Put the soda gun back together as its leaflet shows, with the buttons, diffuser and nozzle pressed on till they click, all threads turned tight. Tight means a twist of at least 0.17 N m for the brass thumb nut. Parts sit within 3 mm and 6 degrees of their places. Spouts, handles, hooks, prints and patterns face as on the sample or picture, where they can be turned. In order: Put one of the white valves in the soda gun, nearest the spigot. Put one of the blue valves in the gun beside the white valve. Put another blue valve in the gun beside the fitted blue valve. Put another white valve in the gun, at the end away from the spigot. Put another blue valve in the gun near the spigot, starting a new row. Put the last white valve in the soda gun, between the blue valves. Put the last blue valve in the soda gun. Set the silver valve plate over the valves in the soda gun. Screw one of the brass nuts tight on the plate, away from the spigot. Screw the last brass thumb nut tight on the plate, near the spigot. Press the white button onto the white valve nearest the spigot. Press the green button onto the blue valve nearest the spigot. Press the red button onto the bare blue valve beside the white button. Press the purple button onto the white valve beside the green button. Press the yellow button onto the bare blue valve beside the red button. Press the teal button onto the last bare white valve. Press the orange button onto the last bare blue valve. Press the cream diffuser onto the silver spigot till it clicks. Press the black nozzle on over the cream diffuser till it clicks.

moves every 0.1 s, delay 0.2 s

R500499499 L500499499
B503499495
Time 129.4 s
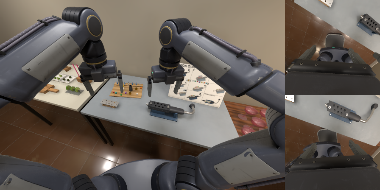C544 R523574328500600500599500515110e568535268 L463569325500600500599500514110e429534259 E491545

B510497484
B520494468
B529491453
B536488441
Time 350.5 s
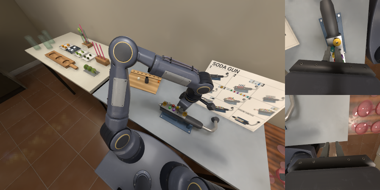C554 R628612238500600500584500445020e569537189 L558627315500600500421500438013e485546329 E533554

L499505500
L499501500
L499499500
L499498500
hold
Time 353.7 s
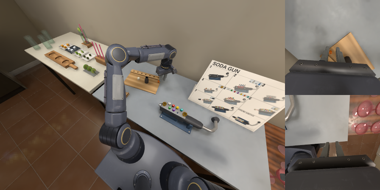C554 R627612238500600500584500445020e569538188 L538637387500600499406499465022e471564348 E533554

L496520512
L497515506
L498508502
L499503500
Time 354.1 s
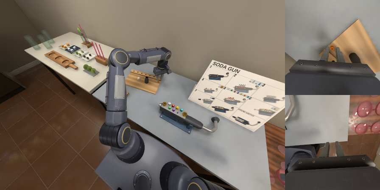C554 R627612238500600500584500445020e569538188 L536646393500600500406500466022e471570351 E533554

hold
hold
hold
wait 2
L501499499
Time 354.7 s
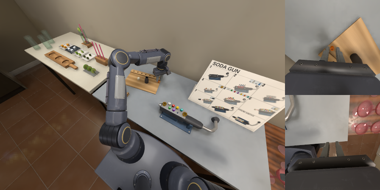C554 R627612238500600500584500445020e569538188 L536647394500600500406500466022e471570352 E533554

hold
hold
L499499499
hold
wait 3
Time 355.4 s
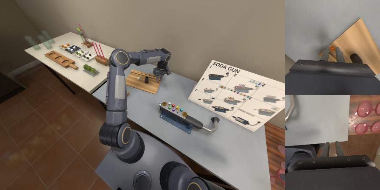C554 R627612238500600500584500445020e569538188 L536646393500600500406500466022e472570352 E533554

hold
L499504500
L499508500
L499509499
L499507499
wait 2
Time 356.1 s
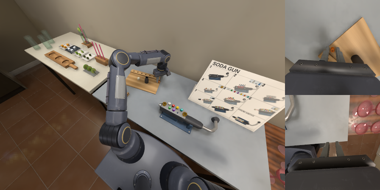C554 R627612238500600500584500445020e569538188 L536650393500600500406500466022e472571352 E533554

hold
L499499499500500500478
hold
hold
hold
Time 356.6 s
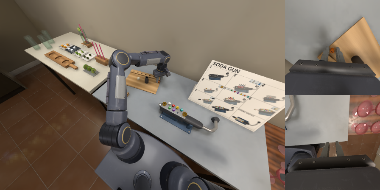C554 R627612238500600500584500445020e569538188 L536650393500600500406500466017e472571352 E533554

hold
hold
L499495500
L499487500
L500475497500501500500
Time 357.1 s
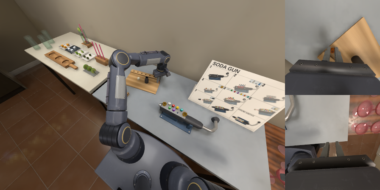C554 R627612238500600500584500445020e569538188 L536650394500600500406500466013e472571352 E533554

L501462492500503500500
L503457483500505500500
L505460472500506500500
L507468461500507500500e494481486
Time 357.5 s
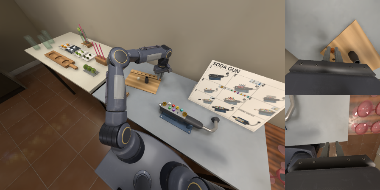C554 R627612238500600500584500445020e569538188 L536635390500600500405500470013e471565348 E533554

L509479452500507500500
L509487449499507501500
L510489447499507500500
L509489448499506500500
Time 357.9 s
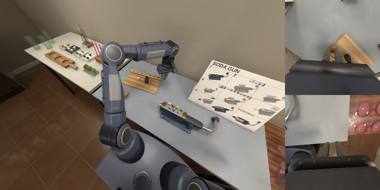C554 R627612238500600500584500445020e569538188 L540625371500600500402500481013e468556341 E533554

L509489448500506500500
L510490448500506500500
L510489447500506500500
L510490448499506500500
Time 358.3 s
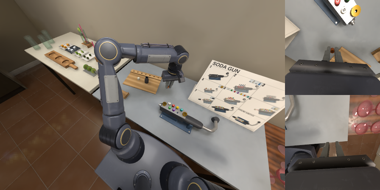C554 R628612238500600500584500445020e569538188 L545621348500600501401500490013e468549335 E533554

L510491447499507500500
L509493448499506500500
L509495449500506500500e512496495
L508501457500505500500
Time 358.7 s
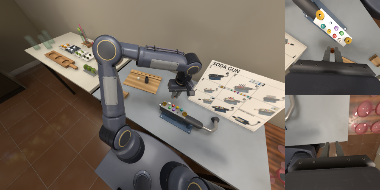C554 R628612238500600500584500445020e569537188 L549617326500600500400500499013e472545330 E533554

L506511467499504500500
L503516479
L500514490
L499508496
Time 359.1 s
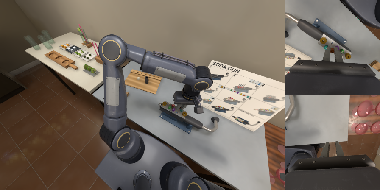C554 R628612238500600500584500445020e569537189 L552621311499600500400499505013e478546330 E533554

L499503499
hold
hold
hold
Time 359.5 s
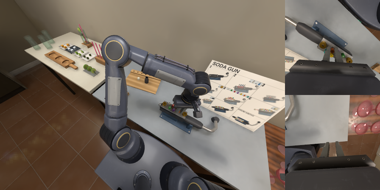C554 R628612238500600500584500445020e569538188 L552623310500600499400500505013e479546330 E533554

hold
hold
L498500499
hold
hold
L499499500
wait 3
